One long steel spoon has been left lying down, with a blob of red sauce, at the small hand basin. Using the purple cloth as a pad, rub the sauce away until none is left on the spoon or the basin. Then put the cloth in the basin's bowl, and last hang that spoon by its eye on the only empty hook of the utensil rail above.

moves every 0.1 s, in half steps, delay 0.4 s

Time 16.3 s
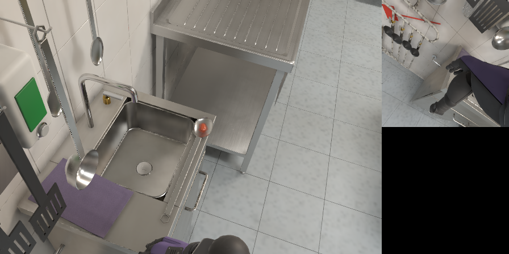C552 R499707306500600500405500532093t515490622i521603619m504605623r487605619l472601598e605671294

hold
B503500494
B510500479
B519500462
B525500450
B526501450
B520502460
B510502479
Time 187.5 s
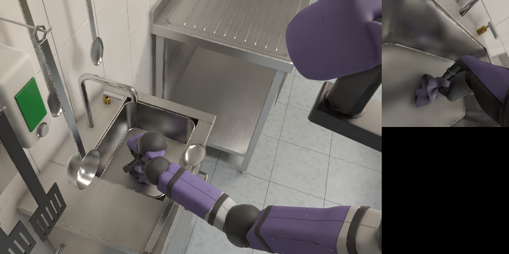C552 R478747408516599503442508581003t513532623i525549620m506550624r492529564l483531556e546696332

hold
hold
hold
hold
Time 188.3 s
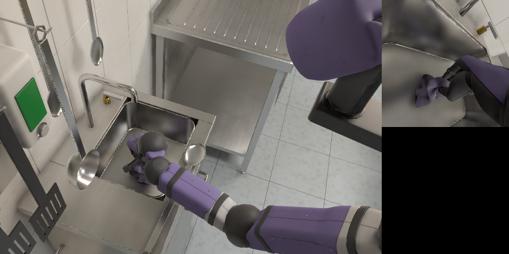C552 R478747408516599503442508581003t513532623i525549620m506550624r492529564l483531556e546696332

R540518478497500517500
R531514484498500513500t507541478m497479487
R514508492t505530486i496493497m499489492r499500502l500500502
Rt502505496i500510502m500510498r499501506l500500509
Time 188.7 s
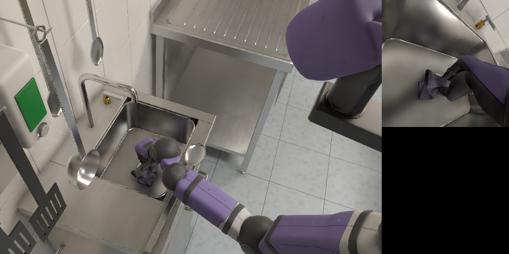C552 R484750405507600501441503581003t514532623i525550620m506551624r492529564l483531556e555703328

Rt502487499i501524503m501521499r499502512l499501513
Rt502483500i500524502m503524500
Rt501482500i498522500m504523498r500502506
Rt500492500i498508500m501510499
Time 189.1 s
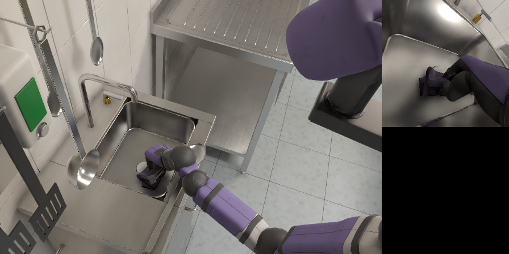C552 R489753402500600500441500581004t513533623i524552620m503551624r492529565l483531557e566709323

Rt500499500i499501500m501502500r500500501l500501502
Rm499499500
Rt501513498i500492500m499493499r500499497l501500499
Rt502524494i499487499m499488497r500499496l501499496
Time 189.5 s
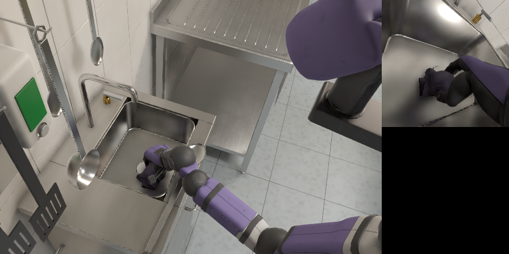C552 R489753402500600500441500581047t515517622i524579623m507579622r491531577l482532569e567709323

Rt502522494i499488499r500499496l502499496
Rt501510497i500492499m500493499r500499496l502499496
Rt500500501m500497501r500499496l502500496
Rt499496502i501498500m500499501r500499496l501499496
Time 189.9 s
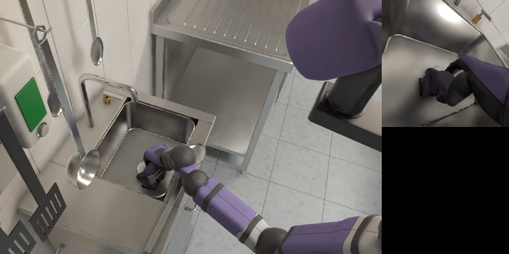C552 R489753402500600500441500581037t515523621i523574623m506576622r491531577l482532569e567709323

Rt499496502i500499500m500500501r500499496l501499496
Rt499496502r500499496l500500498
R500496500l500501500
R500488500t500498501i500500501m500500501r500501499l500501503e501488499
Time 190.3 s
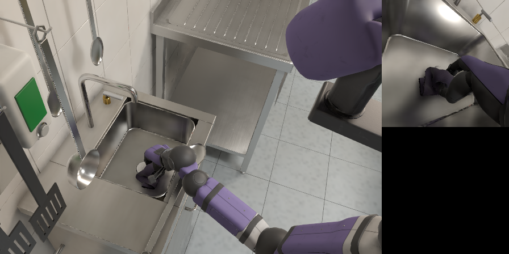C552 R489753402500600500441500581017t516535619i523566622m506567621r492530573l484531563e567709323

R500476500t500498501r500501501l500501504e501476499
R500464500r500501502l500501505e501464499
R500456500t500501500i500498499m500499500r500500502l500500505e500460500
R500446500r500500502l500500504e499458501
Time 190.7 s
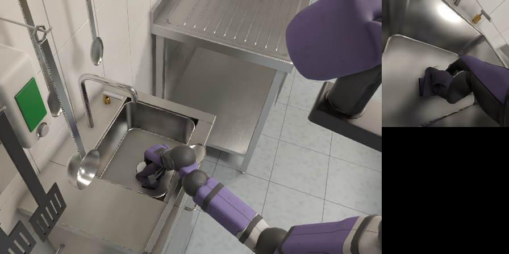C552 R489752402500600500441500581022t515530621i523566622m506568622r492529569l483531560e566709323

R500450500t500501500i500499500r499500502l500500503e500458500
R500458500l500501503e500458500
R500462500e500458500
R500460500r500501500e500458500
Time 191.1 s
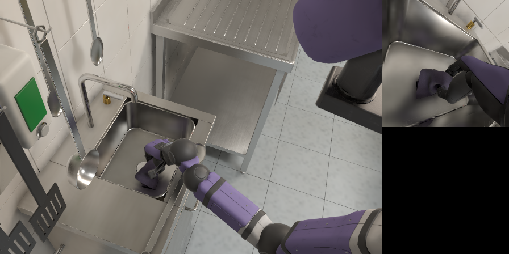C552 R489744402500600500441500581023t515528622i523565623m506567623r492530573l483531565e566703323

R500456500t500501500e500458500
R500460500e500458500
R500460500e500458500
R500458500i500499500m500499500e500458500
